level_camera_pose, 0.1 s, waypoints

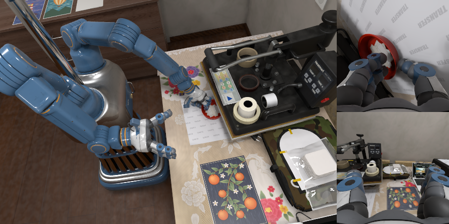R -102 673 347, 100 7 7, 7 -1 -100, 115, tips 0 -72 116, 15 70 117, -15 70 117. L 23 1022 671, 47 86 -22, -78 51 37, 18, tips 0 21 116, 15 -20 118, -15 -20 118. Camera 1053, -12 84 53, 99 15 0
R475668337600507507507499400115t500500500i500500500m500500500 L506756418547586478422551537018t500500500i500500500m500500500

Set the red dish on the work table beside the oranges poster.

L505756418543588479420548537006t500493500i500507500m500507500
